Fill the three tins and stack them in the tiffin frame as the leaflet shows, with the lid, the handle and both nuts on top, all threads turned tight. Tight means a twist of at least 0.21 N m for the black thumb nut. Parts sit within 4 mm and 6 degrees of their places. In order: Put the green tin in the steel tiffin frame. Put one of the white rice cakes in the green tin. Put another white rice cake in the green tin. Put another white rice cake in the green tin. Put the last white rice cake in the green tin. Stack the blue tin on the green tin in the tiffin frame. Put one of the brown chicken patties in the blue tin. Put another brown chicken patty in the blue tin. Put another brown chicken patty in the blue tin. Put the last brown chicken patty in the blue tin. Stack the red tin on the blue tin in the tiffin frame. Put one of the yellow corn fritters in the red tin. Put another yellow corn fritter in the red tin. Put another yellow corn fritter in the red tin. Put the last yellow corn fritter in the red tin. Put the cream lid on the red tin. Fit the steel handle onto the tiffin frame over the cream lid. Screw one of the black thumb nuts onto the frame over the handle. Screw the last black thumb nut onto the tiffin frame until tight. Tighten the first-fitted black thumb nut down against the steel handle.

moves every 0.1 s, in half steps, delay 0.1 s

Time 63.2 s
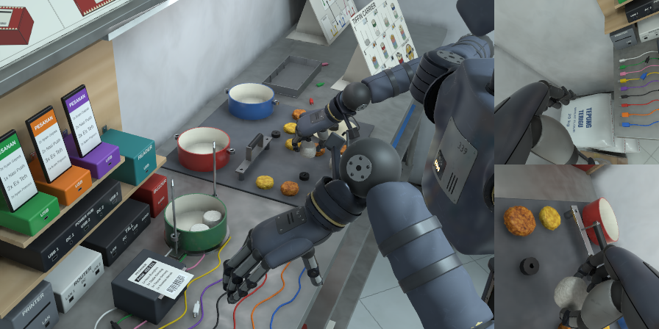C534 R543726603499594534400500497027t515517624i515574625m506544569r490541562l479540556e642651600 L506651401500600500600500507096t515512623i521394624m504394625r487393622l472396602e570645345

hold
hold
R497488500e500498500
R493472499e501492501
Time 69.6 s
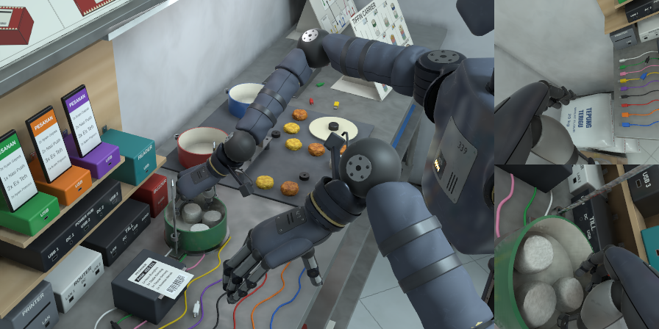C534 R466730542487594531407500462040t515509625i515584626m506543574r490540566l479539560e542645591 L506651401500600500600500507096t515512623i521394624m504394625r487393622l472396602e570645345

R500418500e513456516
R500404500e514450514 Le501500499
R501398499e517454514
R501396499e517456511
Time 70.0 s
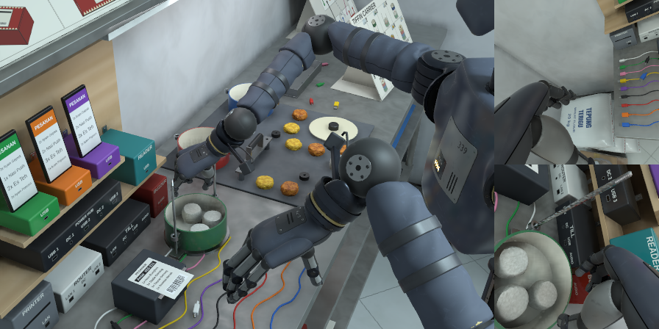C534 R466712543487594531407499462040t515509625i515584626m506543574r490540566l479539560e545635594 L506651401500600500600500507096t515512623i521394624m504394625r487393622l472396602e570645345

R500396500
R501396501
R507398504499498499500
R531418520494496497500
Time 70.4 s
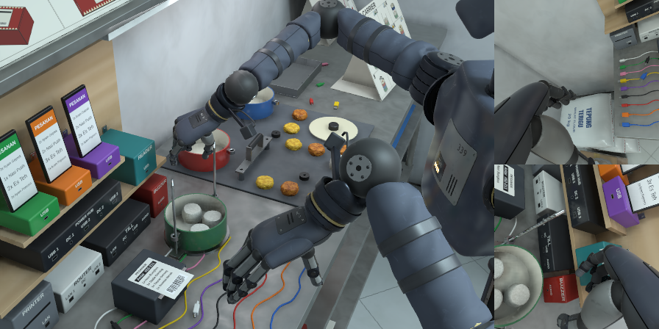C534 R467689542487594531408499462040t515509625i515584626m506543574r490540566l479539560e549627597 L506651400500600500600500507096t515512623i521394624m504394625r487393622l472396602e569646345

R556444537490494496500e572492547
R576472551487490496500
R586492558486488494500
R589506558484488493500
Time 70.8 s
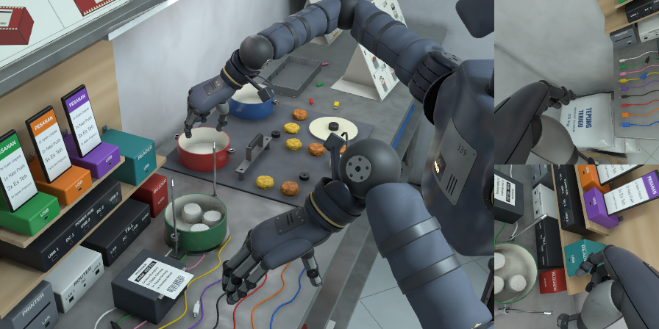C534 R480679551488597523410499456040t515509625i515584626m506543574r490540566l479539560e569630608 L506651400500600500600500507096t515512623i521394624m504394625r487393622l472396602e570645345

R588512557484488493500
R588518557486490491500
R586520555487490493500
R586524555486488494500
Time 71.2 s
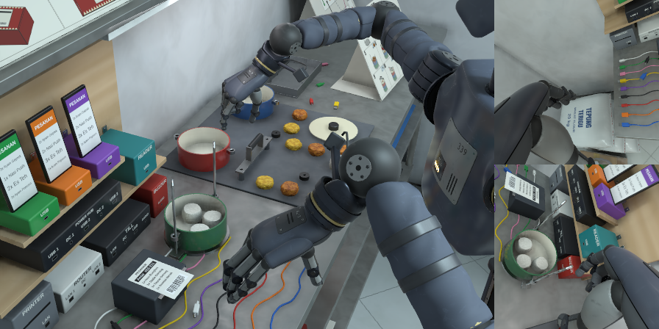C534 R499681563491599511414498449040t515509625i515584626m506543574r490540566l479539560e594641614 L506651401500600500600500507096t515512623i521394624m504394625r487393622l472396602e570645345

R586530555484488493500
R585534557486490491500e600544485
R583536555487490490500e592542479
R580540553486488491500e585536475
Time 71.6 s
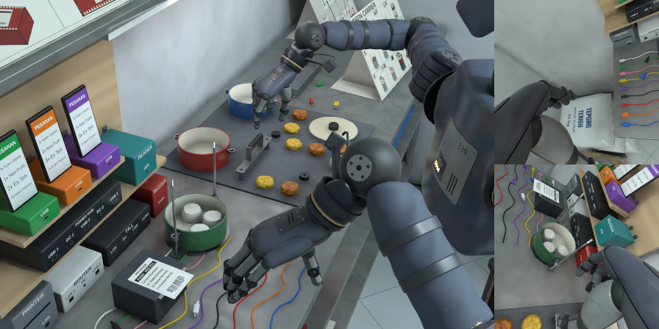C534 R518688574495600500418495442040t515509625i515584626m506543574r490540566l479539560e617651611 L506651401500600500600500507096t515512623i521394624m504394625r487393622l472396602e570645345

R579544554487488493500e576530472
R579546554487490493500e567526470
R579548551489490491500e558524470
R578550550489488491500e547520473
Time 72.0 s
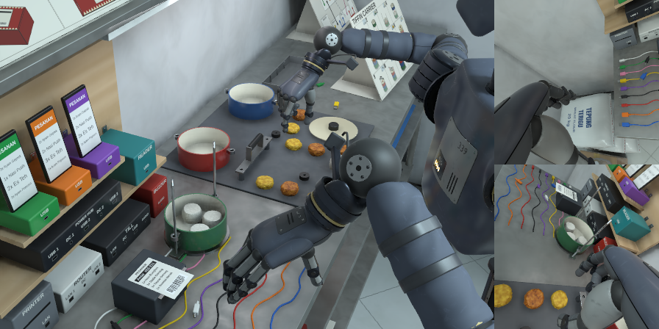C534 R536698585500599489423493436040t515509625i515584626m506543574r490540566l479539560e632657604 L506651401500600500600500507096t515512623i521394624m504394625r487393622l472396602e570645345

R575550550489488491500e537514477
R573554548489490491500e527512482
R572554547489490491500e521510484
R564550541490490493500
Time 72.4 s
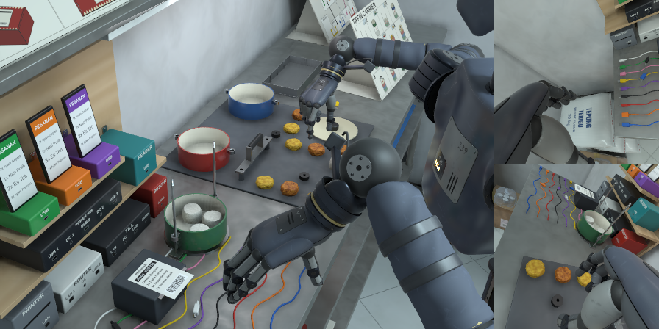C534 R553709596507598481428491431040t515509625i515584626m506543574r490540566l479539560e639660599 L506651401500600500600500507096t515512623i521394624m504394625r487393622l472396602e570645345

R554544534492492494500
R541534527494494494500
R528524520496496496500
R516512510
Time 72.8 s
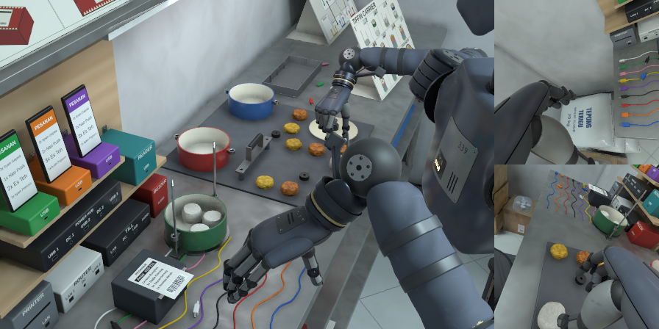C534 R564718603511596475432489428040t515509625i515584626m506543574r490540566l479539560e640661599 L506651401500600500600500507096t515512623i521394624m504394625r487393622l472396602e570645345

hold
R500500500
hold
R500502500
R500510500
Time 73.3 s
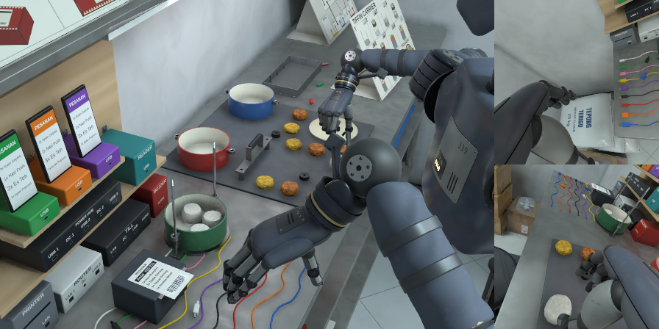C534 R565719603512596475432489427040t515509625i515584626m506543574r490540566l479539560e640661599 L506651400500600500600500507096t515512623i521394624m504394625r487393622l472396602e570645345

R501522499
R500542497
R500558497t500503500i500498500
R501560499i500497500r500500499l500500499
